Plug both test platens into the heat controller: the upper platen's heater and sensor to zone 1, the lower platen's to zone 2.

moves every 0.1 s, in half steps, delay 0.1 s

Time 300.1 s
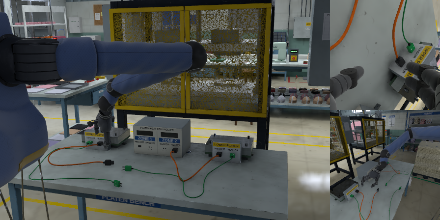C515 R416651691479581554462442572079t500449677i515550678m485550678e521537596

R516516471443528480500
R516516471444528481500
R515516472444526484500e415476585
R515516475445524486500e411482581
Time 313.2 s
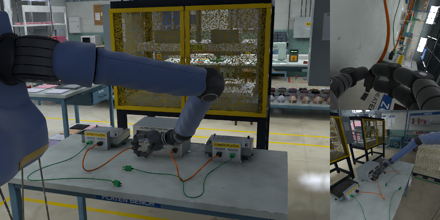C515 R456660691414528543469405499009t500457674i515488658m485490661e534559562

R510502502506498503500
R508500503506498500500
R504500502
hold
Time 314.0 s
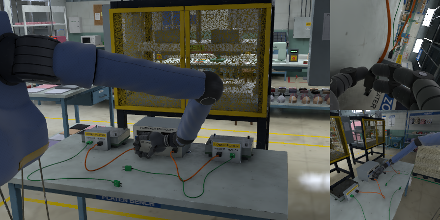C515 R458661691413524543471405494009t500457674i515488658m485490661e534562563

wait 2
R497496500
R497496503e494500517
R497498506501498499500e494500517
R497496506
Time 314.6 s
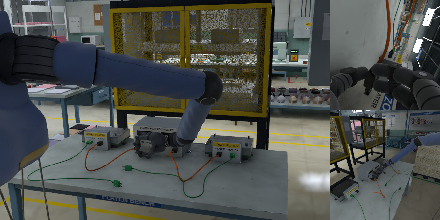C515 R458661692413524543471405494009t500457674i515488658m485490661e533562564

R498498504
R500496503
R500498503
R500498503
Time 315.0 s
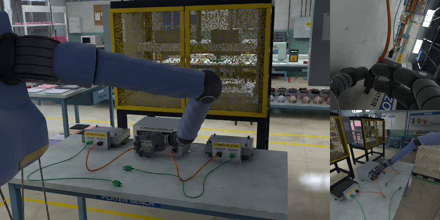C515 R458661693413524542470405493009t500457674i515488658m485490661e533562565

R500496503
R500496503
R498496504
R498498504
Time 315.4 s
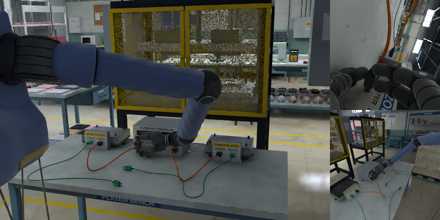C515 R458662694413524542470405493009t500457674i515488658m485490661e532562566

R498496504
R500496506
R497498500
hold
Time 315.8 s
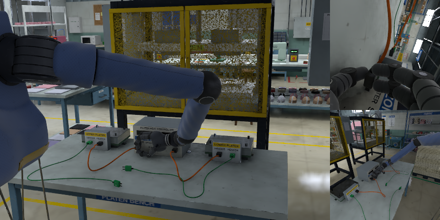C515 R459662695413524542470405494009t500457674i515488658m485490660e532563566

R496496496
Rm500497497
Rm500495494
Rm500494493
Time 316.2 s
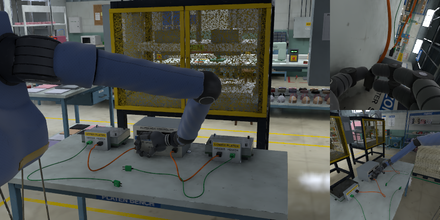C515 R459662694413524543470405493009t500457674i515488658m485490660e532562566

Rm500490491
Rm500487489
hold
R496496501499506499500
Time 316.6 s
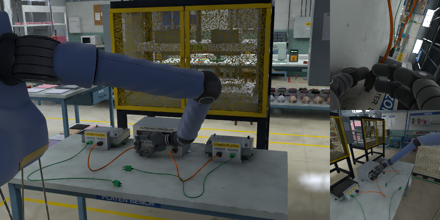C515 R458662694413524542470405493008t500459674i515488658m485492660e532562566

R494498503499510496500
R494498503497512494500
R494500503497512494500
R496500504
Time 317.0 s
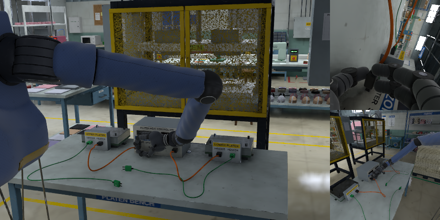C515 R458662695416527547468405496008t500459674i515487658m485492659e533561564

R498498507
Rm500493498
R501498507m500490497
R500498506501500499500
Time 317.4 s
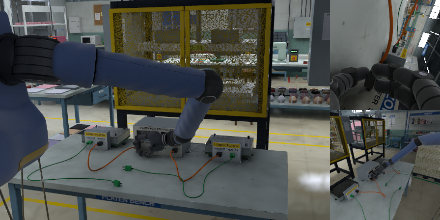C515 R458662696418528549467406498008t500459674i515487658m485492659e534561563

hold
Rm500488493
Rm500487491
hold
R498496507
R500496508
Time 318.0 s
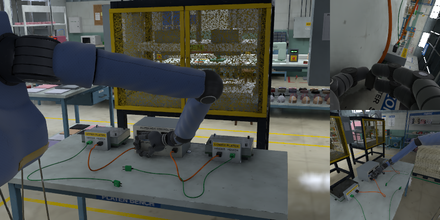C515 R458662696418528550466406498008t500459674i515487658m485492661e533561563

R500494511
R501494513
R501496513
R500496508
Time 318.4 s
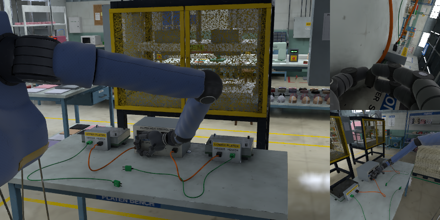C515 R459662697418528549466406498008t500459674i515487658m485492661e533562564

R500494508m500493494
R501494513i500501501m500489491
R501494516i500502501m500487489
R501494516m500487488
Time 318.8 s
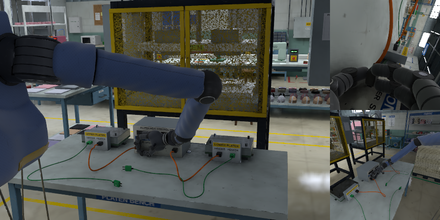C515 R459662698418528549467406499008t500459674i515487657m485493661e533562565

Ri500503502
Ri500504503
hold
hold
hold
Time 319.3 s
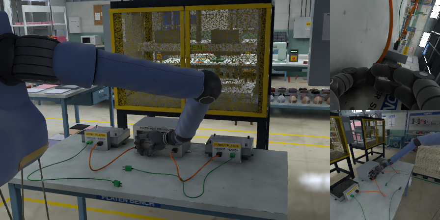C515 R459663699418529549466406499008t500460674i515487656m485493660e533562566

R501494513
R501494516
R501494516
R501494518i500501502m500493497
R502494520i500501504m500489495
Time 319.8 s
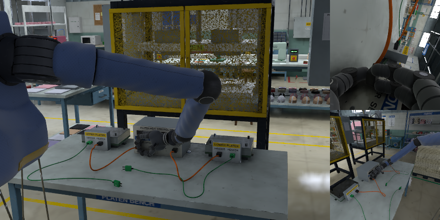C515 R459663699418529549466406499008t500460674i515487656m485493660e532562566

R502492523i500501505
R502492526
R503492527i500503506m500488493
R497498500500500500500i500504506m500487491
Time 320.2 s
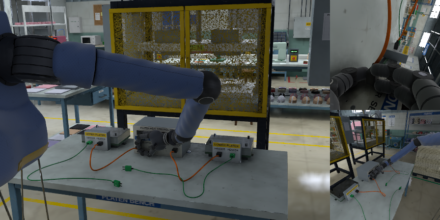C515 R459663699418529549467406500008t500459674i515486656m485493661e532563566

hold
Ri500502501m500494495
R497498503i500504501m500490492
Ri500505502m500487489
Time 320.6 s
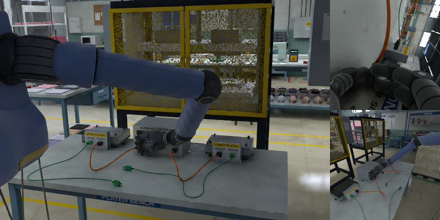C515 R459663699418529549467406501008t500459674i515486657m485493661e533562566

Ri500506503
Ri500506504m500487489
Ri500505505
R497498500
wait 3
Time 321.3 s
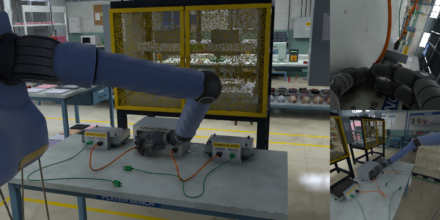C515 R459663699418529549467406500009t500460674i515489657m485493661e532562566

R496498498
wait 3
R496498496
hold
hold
R496498498t500486504i500525519m500524517
Rt500478505i500522518m500518515
R496496501t500490505i500514515m500511512
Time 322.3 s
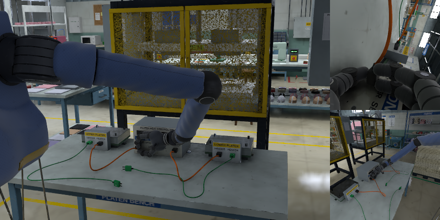C515 R460663699418529549466406500018t500456676i515493662m485500667e533562565

R496498501t500501502i500517505m500513502
R507502490t500506500i500510500m500509499
R519496479
R528490471t500507497
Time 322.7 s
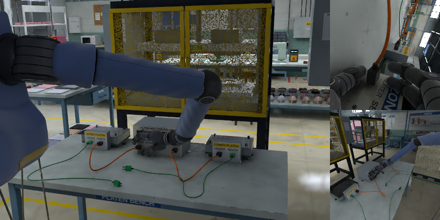C515 R461663698418529549466406500039t500453680i515515674m485515673e533562565

R525488471t500499498i500520504m500520504
R516492482t500504498i500522504m500521505
hold
hold
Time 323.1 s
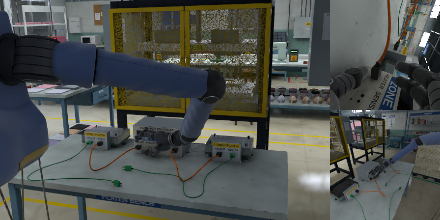C515 R465661693418529549467406500052t500456677i515530677m485530677e535560560

hold
R498474486t500504500i500496500m500495500
R501448469t500511500i500490500e516464471
R506420451499494496500m500495500
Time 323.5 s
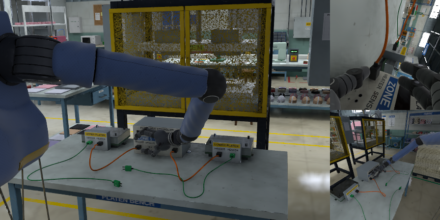C515 R465660693418529549467406500055t500460677i515538678m485537678e536560558

R503410442495486491500t500506500i500496500m500495500
R500430450489472483500t500503499i500499500m500497499e511430495
R493462463488458476500t500508498i500495499m500492499e496438542
R488484478488450470500t500503500i500499500m500499500e481446579
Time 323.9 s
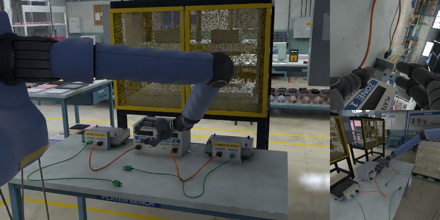C515 R466645682416536540461408500038t500469677i515530678m485531678e540545551

R489496483490450469500t500506498i500495499m500496499e473444600
R486498483491450467500t500496501i500501501m500501501
R486498480494450467500e451418623
R486496480498448466500m500501501e448424620
